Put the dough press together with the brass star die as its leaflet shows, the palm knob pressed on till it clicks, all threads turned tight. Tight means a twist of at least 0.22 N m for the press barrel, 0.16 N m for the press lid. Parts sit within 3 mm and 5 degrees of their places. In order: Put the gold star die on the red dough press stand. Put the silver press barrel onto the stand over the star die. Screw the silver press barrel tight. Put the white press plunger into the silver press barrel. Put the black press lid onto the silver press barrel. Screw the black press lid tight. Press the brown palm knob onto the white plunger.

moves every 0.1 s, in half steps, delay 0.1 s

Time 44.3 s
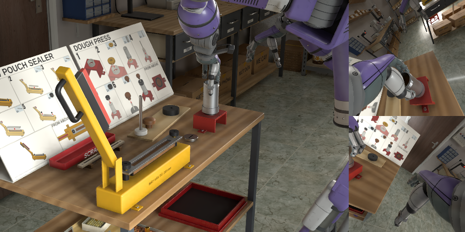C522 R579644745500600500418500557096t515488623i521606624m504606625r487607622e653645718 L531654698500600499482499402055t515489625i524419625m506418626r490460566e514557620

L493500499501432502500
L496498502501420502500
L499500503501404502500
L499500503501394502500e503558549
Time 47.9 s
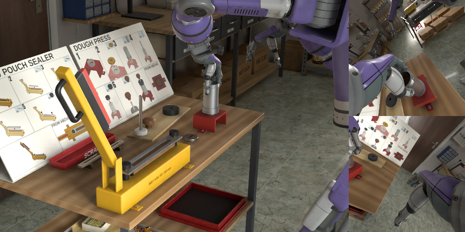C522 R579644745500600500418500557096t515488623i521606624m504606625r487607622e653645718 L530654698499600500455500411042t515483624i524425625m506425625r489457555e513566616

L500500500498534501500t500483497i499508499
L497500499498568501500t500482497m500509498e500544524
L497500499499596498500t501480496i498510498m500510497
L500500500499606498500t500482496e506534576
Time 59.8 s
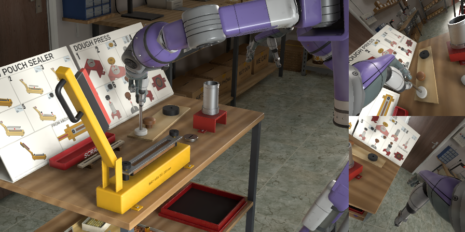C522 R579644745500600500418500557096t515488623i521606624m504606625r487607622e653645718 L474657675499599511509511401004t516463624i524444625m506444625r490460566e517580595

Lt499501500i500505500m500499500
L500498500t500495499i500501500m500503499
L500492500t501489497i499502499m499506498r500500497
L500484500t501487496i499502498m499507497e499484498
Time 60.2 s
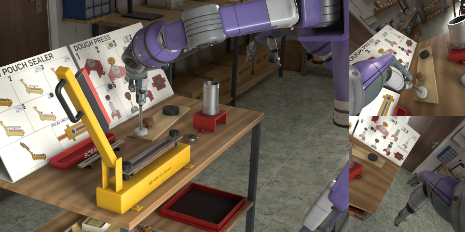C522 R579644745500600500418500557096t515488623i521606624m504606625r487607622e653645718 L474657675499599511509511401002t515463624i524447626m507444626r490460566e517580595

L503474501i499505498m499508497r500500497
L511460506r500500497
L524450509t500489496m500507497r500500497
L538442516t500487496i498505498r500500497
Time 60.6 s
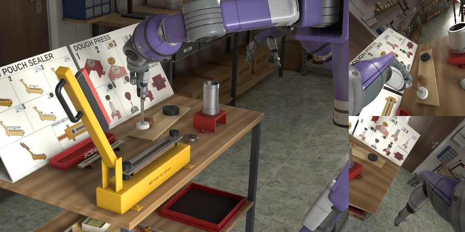C522 R579644745500600500418500557096t515488623i521606624m504606625r487607622e653645718 L476650676499599511509511401000t516461624i524448625m506446626r490460562e517576594

L551438520t501486495i498505498m500508496r500499497
L563436526t501485495r500499497e505450487
L568440528i498506497e507448490
L571444529r500499498e507464490
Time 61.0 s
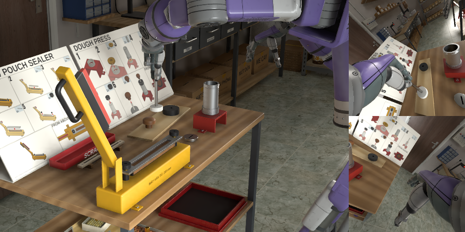C522 R579644745500600500418500557096t515488623i521606624m504606625r487607622e653645718 L488637681498599511509511401000t516460624i524447625m506446626r490459558e518566590

L576442531e506468495
L580448531e505480496
L579446532501500497500r500499499
L579456532
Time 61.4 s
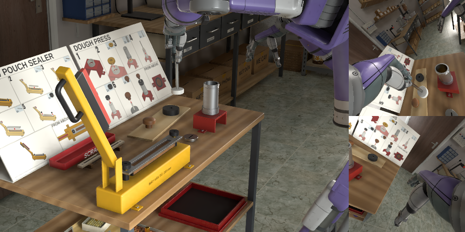C522 R579644745500600500418500557096t515488623i521606624m504606625r487607622e653645718 L504625687498599511509511401000t517460624i523447625m506446626r490458556e520559588

L579454534
L576462531
L570470527
L559480523e496476526
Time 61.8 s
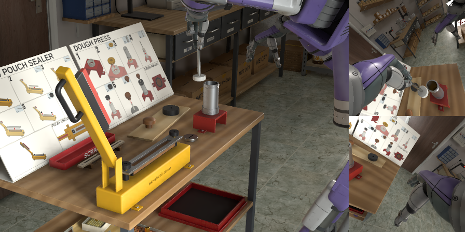C522 R579644745500600500418500557096t515488623i521606624m504606625r487607622e653645718 L521616694499599511509511401000t517460624i523447625m506446626r490457556e519554591

L547492520
L530502513
L519508507
L505510502
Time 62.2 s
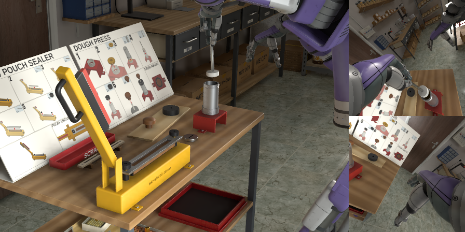C522 R579644745500600500418500557096t515488623i521606624m504606625r487607622e652646718 L530615697499599511509511401000t517460624i523447625m506446626r490457556e519551596

L502508499
hold
L500500500
hold
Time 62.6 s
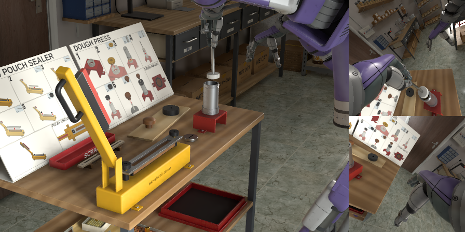C522 R579644745500600500418500557096t515488623i521606624m504606625r487607622e652646718 L530616697499599511509511401000t517460624i523447625m506446626r490457556e518552597

hold
L498502501
L497504499
L497506499
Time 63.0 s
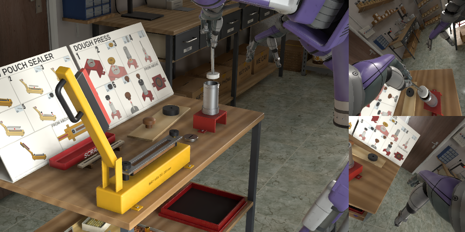C522 R579644745500600500418500557096t515488623i521606624m504606625r487607622e653645718 L530616698499599511509511401000t517460624i523447625m506446626r490457556e518552597

L497506499
hold
hold
L500500500
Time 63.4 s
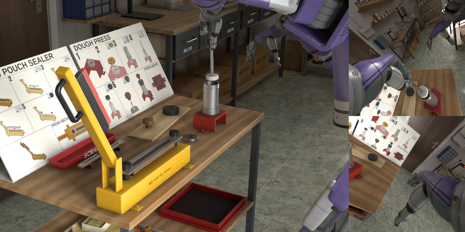C522 R579644745500600500418500557096t515488623i521606624m504606625r487607622e653646718 L530617697499599511509511401000t517460624i523447625m506446626r490457556e518552597

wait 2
L498500501
L498502501
L498502501
L498502501
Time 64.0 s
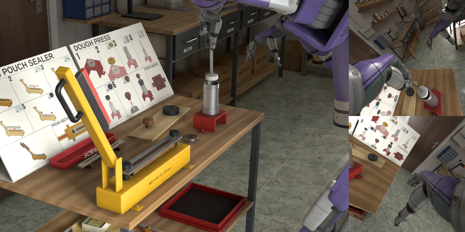C522 R579644745500600500418500557096t515488623i521606624m504606625r487607622e653646718 L529618698499599511509511401000t517460624i523447625m506446626r490457556e518552597

hold
L498500501
hold
hold
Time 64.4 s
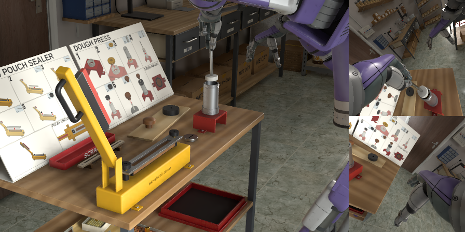C522 R579644745500600500418500557096t515488623i521606624m504606625r487607622e653646718 L529618698499599511509511401000t517460624i523447625m506446626r490457556e518553597

hold
L499506498
L499510498
L500512500
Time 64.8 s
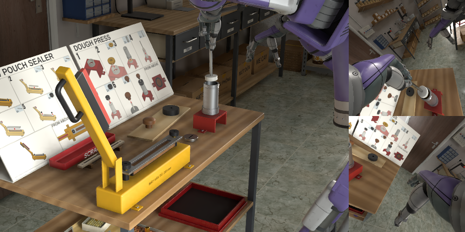C522 R579644745500600500418500557096t515488623i521606624m504606625r487607622e653645718 L529619698499599511509511401000t517460624i523447625m506446626r490457556e518553597

L500514500
L500514500
L500514500
L500508500
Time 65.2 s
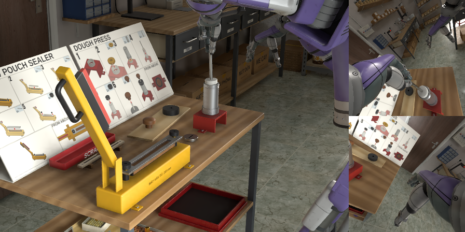C522 R579644745500600500418500557096t515488623i521606624m504606625r487607622e653646718 L529622698499599511509511401000t517460624i523447625m506446626r490457556e517555598

hold
hold
L504512500502500504500
L506528499501500506500
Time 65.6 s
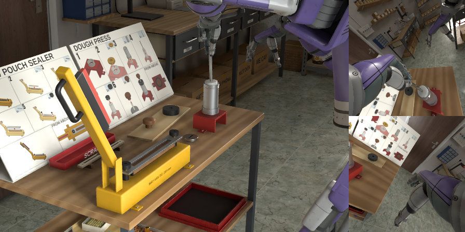C522 R579644745500600500418500557096t515488623i521606624m504606625r487607622e653646718 L529623698499599511509511401000t517460624i523447625m506446626r490457556e517555598

L506542499502500508500
L508550498502500508500
L505554497e494534507
L502552499e495530509
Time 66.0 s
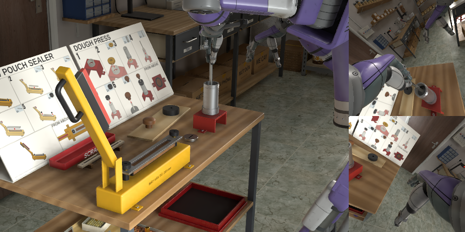C522 R579644745500600500418500557096t515488623i521606624m504606625r487607622e653646718 L530631698494599512508512401000t517460624i523447625m506446626r490457556e516562599

L500540500e496526506
L502532499e497522503
R500498500 L500518500
L500512500
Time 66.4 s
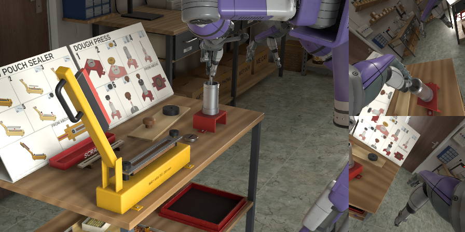C522 R579644745500600500418500557096t515488623i521606624m504606625r487607622e653646718 L530640697494599512508512401000t517460624i523447625m506446626r490457556e515567601

hold
L499504498500500500500
hold
hold
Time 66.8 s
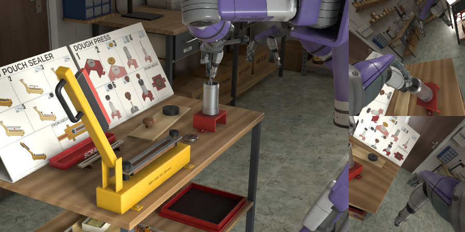C522 R579644745500600500418500557096t515488623i521606624m504606625r487607622e653645718 L530641697494599513508513401000t517460624i523447625m506446626r490457556e515568601

Lt500489495i499505498m500506496r500500501
L500502500t499498498i500498500m500499498r500501504
L500496500t498510500i501490501m500491500r500501505
L500488500t498513501i501487501m500488501r500503507
L498474501t498514501i500488500m500489500r500502507
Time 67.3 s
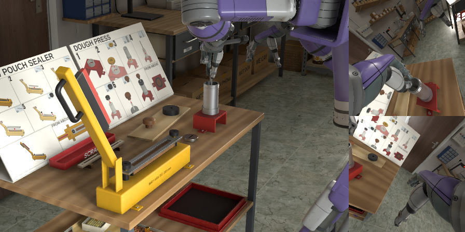C522 R579644745500600500418500557096t515488623i521606624m504606625r487607622e653646718 L530641697494599512508513401009t516465624i524441625m506440625r490458560e515568601

L496464502t499506501i499495500m500495500
L480462514500498500500t500502500m500499500
L462472528497494499500
L446500545497488497500e493484547
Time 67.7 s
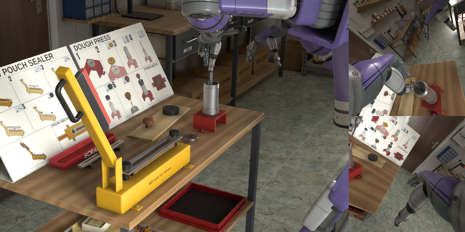C522 R579644745500600500418500557096t515488623i521606624m504606625r487607622e652645718 L527634699494599512509513401026t515474624i523433626m506433625r490460566e515564601

L436528552497480497500t500502500i500498500m500498500e491504561
L436546552494476496500t500508500i500492500m500493500
L438556548494472496500t500502500i500498500m500498500
L445562543494470496500t500506500i500495500m500495500
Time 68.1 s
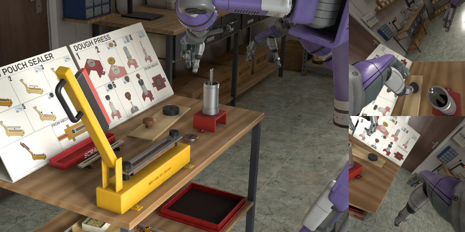C522 R579644745500600500418500557096t515488623i521606624m504606625r487607622e653645718 L514640710495600507524508403034t515478624i523428626m506428625r490460566e514563613

L450568539494468496500t500502500i500499500m500498500
L451572538496468495500t500507500i500493500m500493500
L456576533497472497500t500511500i500489500m500489500e509550558
L464580527497476497500t500514500i500486500m500486500e512550554
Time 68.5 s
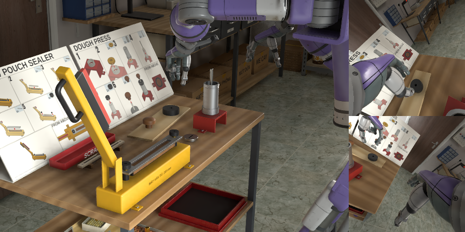C522 R579644745500600500418500557096t515488623i521606624m504606625r487607622e653645718 L503655718498600501546502411044t515483624i523424626m506423626r490460566e514573626

L472576521498482496500e514550544
L482566513499488498500
L488556508500492500500
L495540503
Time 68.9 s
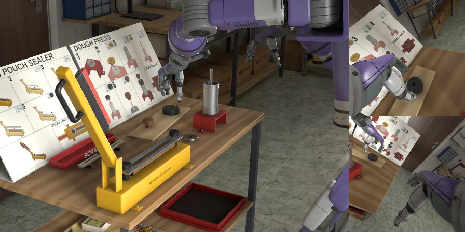C522 R579644745500600500418500557096t515488623i521606624m504606625r487607622e652645718 L498670722501600499556499417068t515495624i523412626m506411625r490460566e516583637

L498526501
L500516500
L500508500
L500504500
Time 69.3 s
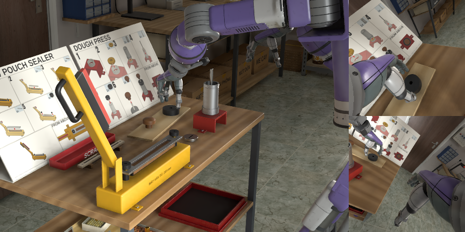C522 R579644745500600500418500557096t515488623i521606624m504606625r487607622e652645718 L498675723500600500557499418069t515495624i523412626m506411625r490460566e518588638

hold
hold
hold
L501510502500498500500
L501522502
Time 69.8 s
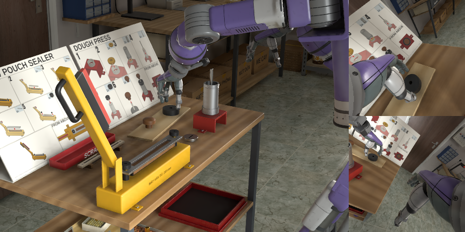C522 R579644745500600500418500557096t515488623i521606624m504606625r487607622e653645718 L498676723500600500557500418069t515495624i523412626m506411625r490460566e518588638

L501526502
L500522500t500497500i500501500m500503500
L500516500t500491500i500507500m500508500
L500512500t500488500i500510500m500512500
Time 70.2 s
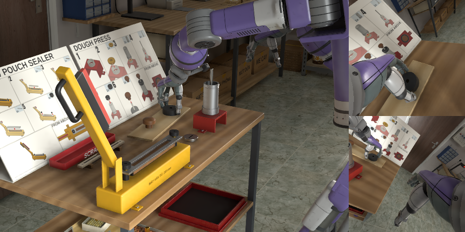C522 R579644745500600500418500557096t515488623i521606624m504606625r487607622e653645718 L498681723500600500557499418066t515493624i523412626m506413626r490460566e519592640

Lt500490500i500511500m500507500
Lt500502500i500500499m500500499
Lt501485498i500506499m500507498r500499499
Lt503468493i499514498m500516496r500500497
Lt504456486i498521496m500522494
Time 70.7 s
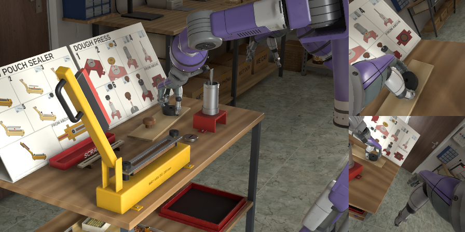C522 R579644745500600500418500557096t515488623i521606624m504606625r487607622e653645718 L498682723500600500557500418052t515487624i524419625m506420625r490460565e520593640

L500498500t504458487r500500497
L500492500t504456485i498524495m499524493r500500497
L500482500r500500497e496482500
L500470500t504458487i498523496m500523494r500500497
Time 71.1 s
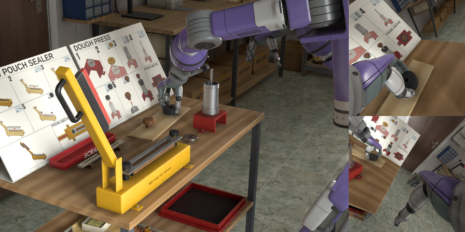C522 R579644745500600500418500557096t515488623i521606624m504606625r487607622e653645718 L498681723500600500557500418050t515485624i524420625m506420625r490460561e520593640

L502456499500498500500t503462489i497520497m500520495r500499497
L505444497500494500500t502467492i497516498m500517496r500499497
L510426493500490500500t502474494i498513498m500514497
L517418488500486500500t501478496i499511498m501512497r500499498e486450474
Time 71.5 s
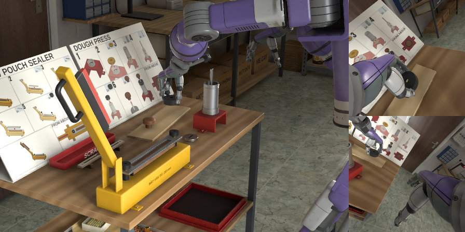C522 R579644745500600500418500557096t515488623i521606624m504606625r487607622e653645718 L499670723500600500560500420050t515486625i524420626m505420625r490459557e517587637

L523412483500480500500t501481497i499510499m501511498e486448475
L531416477498474501500t501478496i498511498m500512497r500498499e489452476
L536422473497472499500t502469493i498515498m500516496e493458479
L539422471499472498500t503460488i498520496m500520494e496458482
